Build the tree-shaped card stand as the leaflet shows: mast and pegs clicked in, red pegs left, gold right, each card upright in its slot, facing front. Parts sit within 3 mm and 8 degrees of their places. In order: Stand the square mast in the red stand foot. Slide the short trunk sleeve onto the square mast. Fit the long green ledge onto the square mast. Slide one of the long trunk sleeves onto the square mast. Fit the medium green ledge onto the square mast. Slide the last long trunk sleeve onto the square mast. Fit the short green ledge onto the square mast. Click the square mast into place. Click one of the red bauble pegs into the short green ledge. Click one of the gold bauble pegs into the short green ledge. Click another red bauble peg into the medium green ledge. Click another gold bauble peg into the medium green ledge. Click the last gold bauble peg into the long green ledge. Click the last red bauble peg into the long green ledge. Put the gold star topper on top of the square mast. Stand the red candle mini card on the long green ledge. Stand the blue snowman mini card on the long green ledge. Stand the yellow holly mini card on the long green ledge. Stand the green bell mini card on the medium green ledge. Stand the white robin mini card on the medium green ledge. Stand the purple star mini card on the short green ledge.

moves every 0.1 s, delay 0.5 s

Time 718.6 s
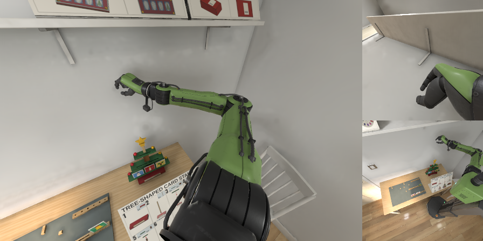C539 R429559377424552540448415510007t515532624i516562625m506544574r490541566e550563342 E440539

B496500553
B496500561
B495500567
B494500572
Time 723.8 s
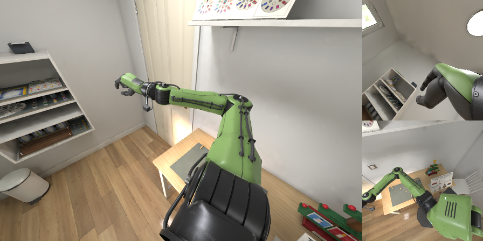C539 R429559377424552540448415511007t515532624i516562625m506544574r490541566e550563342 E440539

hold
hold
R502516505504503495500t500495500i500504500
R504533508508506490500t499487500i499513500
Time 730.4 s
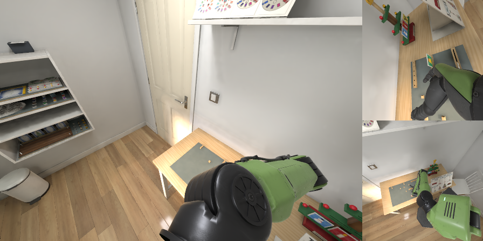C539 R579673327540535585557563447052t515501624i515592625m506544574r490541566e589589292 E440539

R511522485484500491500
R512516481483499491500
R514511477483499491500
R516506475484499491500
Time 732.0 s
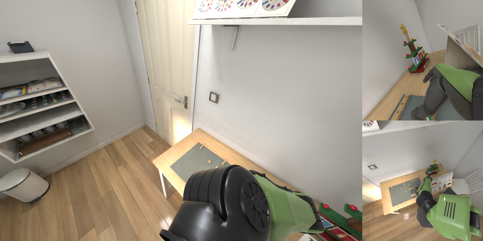C539 R602694309558557558572498430052t515501624i515592625m506544574r490541566e582608274 E440539

R500507499499500501500
hold
hold
hold
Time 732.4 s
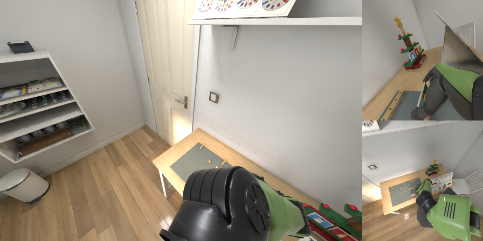C539 R603703308557560556570500428052t515501624i515592625m506544574r490541566e577613274 E440539

hold
R499501499
hold
R499500500500500500500
hold
R500500500
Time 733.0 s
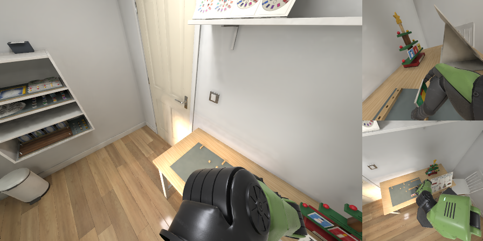C539 R603705308557561555570500428052t515501624i515592625m506544574r490541566e576614274 E440539

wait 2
Rt500504500i500496500
Rt500505500i500495500
Rt500505500i500495500
Rt500505500i500495500
Rt500501500i500499500
Rt500506500i500494500m500500499r500500499
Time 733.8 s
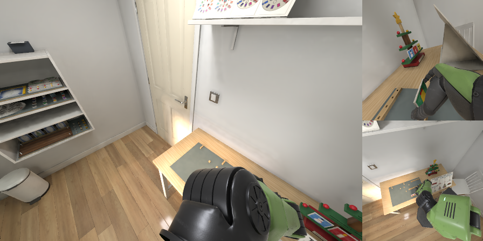C539 R603705308557562555569500428051t515502624i515592625m506544574r490541566e576615273 E440539

Rt501511500i501489500m500500497r500500497
Rt501514500i501486500
Rm500500497r500500497
Rt501514500i501486500m500500497r500500497
Rm500500497
Rm500500497r500500497
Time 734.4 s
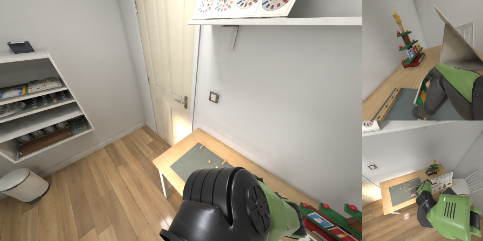C539 R603705308557562555569500428044t515506624i515587625m506544573r490541565e576615273 E440539

Rm500500497r500501497
hold
R500497500m500500497r500501497
R500495500
R500492499501499499500m500500497r500501498
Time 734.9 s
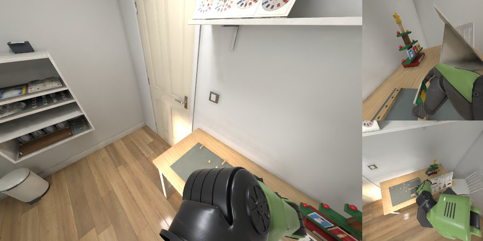C539 R603705308557562555569500428044t515507625i516587626m506544568r490541560e576615273 E440539

R499489499
R499485499501499499500
R499480500501498499500
R497472502502497498500
R493467507503496498500
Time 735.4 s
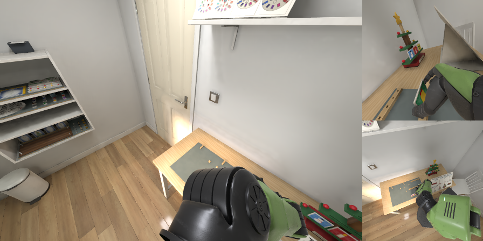C539 R603704308557561555570500428044t515507625i516587626m506544565r490542557e578613273 E440539

R485472519504495499500
R477480532504494500500
R472488539504494500500
R470492542504494501500
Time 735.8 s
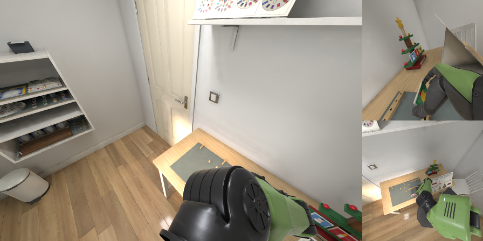C539 R602696308556559558572500430044t515507625i516587626m506544563r490543556e583607274 E440539

R470493542504495501500
R471492541504495501500
R472490540504496501500
R472489541504496501500
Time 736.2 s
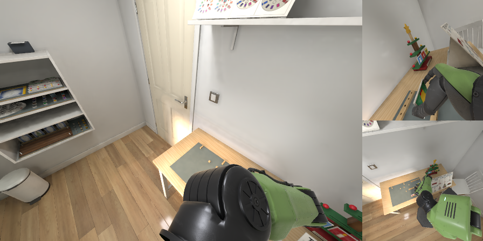C539 R595686317552555565577503436044t515507625i516587626m506544563r490543556e584604281 E440539

R472487541505496501500
R471484540505496501500
R472482538505496500500
R473479537505496500500
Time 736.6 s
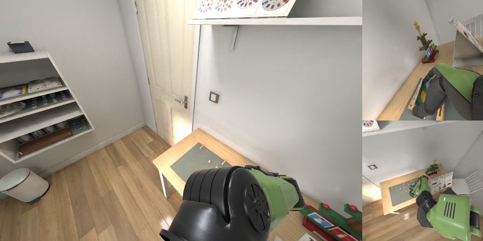C539 R582683335546552572581508443044t515507625i516587626m506544563r490543556e578607291 E440539

R473477536505497500500
R474476535505497500500
R476476532505497500500
R481477526505498500500
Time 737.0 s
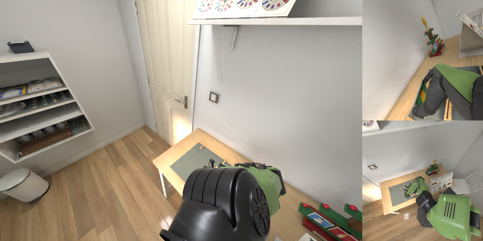C539 R569677353541548578584513448044t515507625i516587626m506544563r490543556e572608301 E440539

R489485515
R496494504501499500500
hold
hold
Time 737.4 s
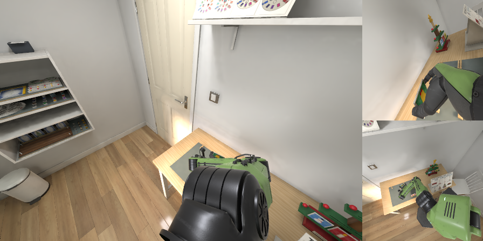C539 R557667369537542583587516453044t515507625i516587626m506544563r490543556e566607310 E440539

hold
hold
B500500498
R500500500 B500500491
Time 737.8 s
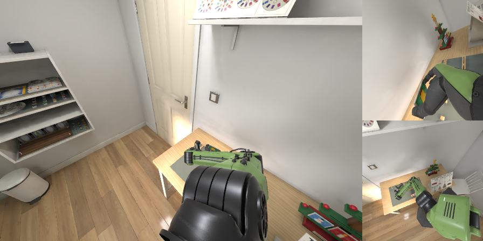C539 R553662374536540585587518455044t515507625i516587626m506544563r490543556e565606312 E440539

B500500481
B500500471
R501500499 B500500461
B500500452
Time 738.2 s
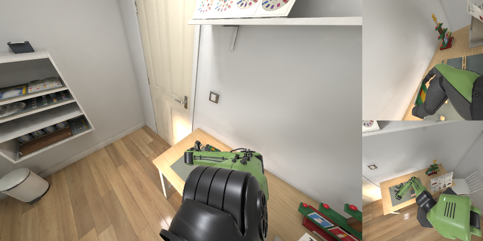C539 R553662374536540585587518455044t515507625i516587626m506544563r490543556e565606312 E440539

R501500499 B500500445
R501500500 B500500438
R501500500 B500500432
B500500427
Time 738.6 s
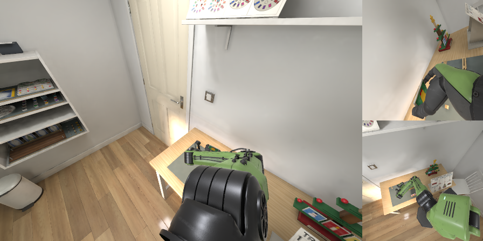C539 R553662374536539585587518455044t515507625i516587626m506544563r490543556e567606311 E440539

B500500423
B500500420
B500500419
B500500419
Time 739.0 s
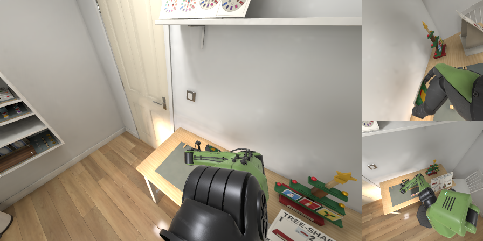C539 R553662374536539585587518455044t515507625i516587626m506544563r490543556e568606311 E440539

R500499499 B500500419
B500500422
B499500426
B499500430
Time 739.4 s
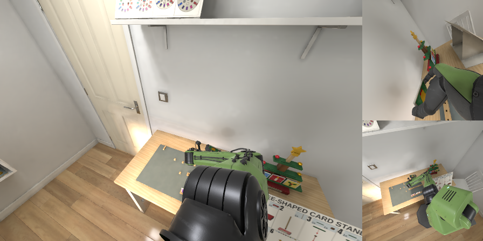C539 R553662374536539585587518455044t515507625i516587626m506544563r490543556e568606310 E440539

B500500436
B500500443
B500500451
B500500459
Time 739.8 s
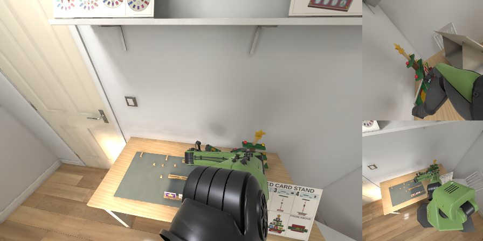C539 R554662374536539585587518455044t515507625i516587626m506544563r490543556e568606311 E440539

R499500500 B500500468
B500500478
R499499500 B500500488
R498499500
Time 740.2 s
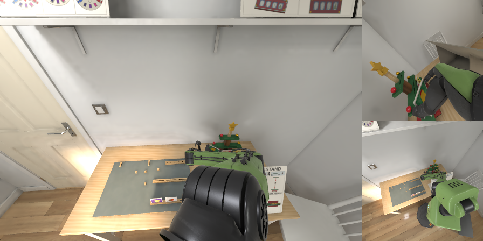C539 R554662374536539585588518455044t515507625i516587626m506544563r490543556e567606311 E440539

hold
hold
hold
hold
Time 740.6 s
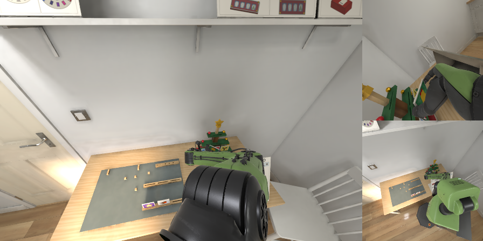C539 R553662374536539585587518455044t515507625i516587626m506544563r490543556e565606312 E440539

R500501500
R500504500e500504500
R500506500e500506500
hold
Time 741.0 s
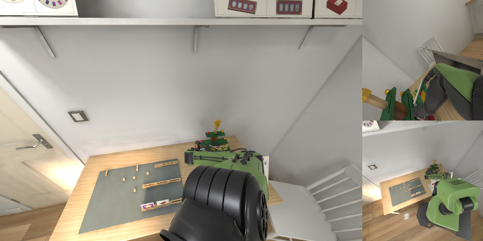C539 R553662374536539585587518455044t515507625i516587626m506544563r490543556e565606312 E440539

R499501500
hold
R500500499
hold
R500499500
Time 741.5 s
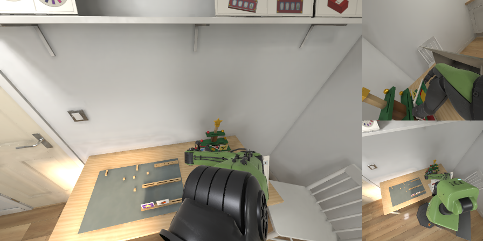C539 R553662374536540585587518455044t515507625i516587626m506544563r490543556e565606312 E440539

R502492508501494498500
R505482518502488496500
R501476522503484495500
R495474521503483495500
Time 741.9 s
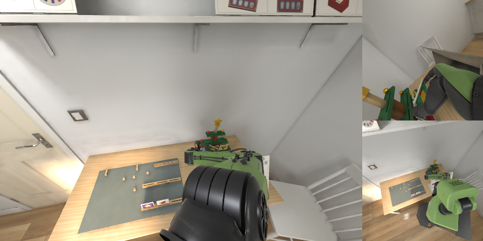C539 R553662374536540585587518455044t515507625i516587626m506544563r490543556e565606312 E440539

R490475517502483495500t502514499i500486499m500501500r500501500
R489478513502484495500
R497487506500485495500
R509497501498485495500
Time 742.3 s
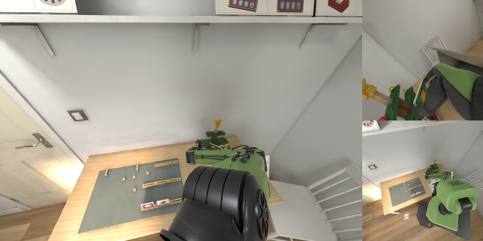C539 R554657379527537589593515466044t515507625i516587626m506544563r490543556e569597317 E440539

R522509499496488496500
R532518499493491497500
R531523507491493498500
R524523516490494499500t499514500
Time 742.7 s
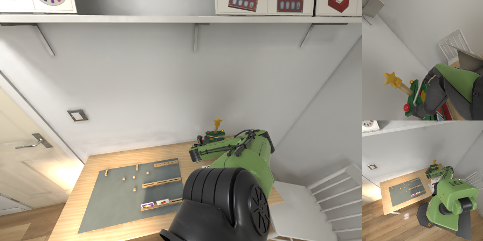C539 R550647386506533594599509490044t516507624i515586625m506545563r490543556e570582325 E440539

R526522516489495497500
R532520511489497493500
R527516509492499493500
R518512509494500495500
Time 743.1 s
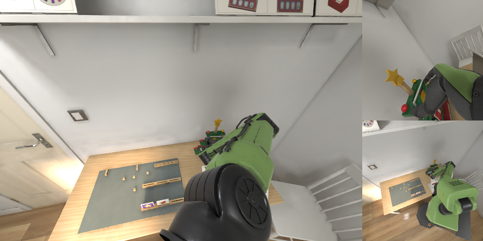C539 R559652386492541591600504507044t517507624i515586625m506545563r490544556e569571329 E440539

R507508511496500497500
R500506514
R498504513499500500500
R499503509
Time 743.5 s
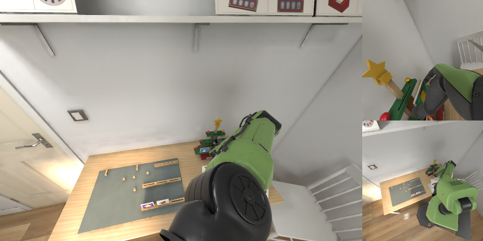C539 R572661392490555583599499512044t515506625i515586625m506545563r490544556e572573326 E440539

R499502505
R499501501500500500500
hold
R500499500
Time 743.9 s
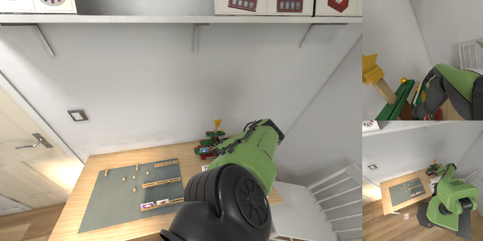C539 R574665398492559580599496512044t515506625i515586625m506545563r490544556e573579323 E440539

hold
hold
hold
hold
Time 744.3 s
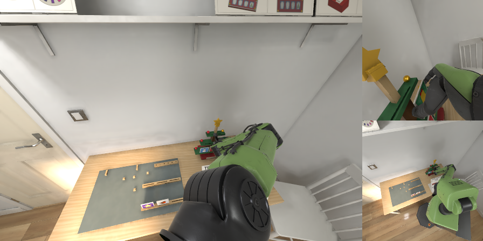C539 R574666400492560580599497513044t515506625i515586625m506545563r490544556e573580323 E440539

R500500504499499499500
R500501508
R499501507499499499500t499515499
R499500504
hold
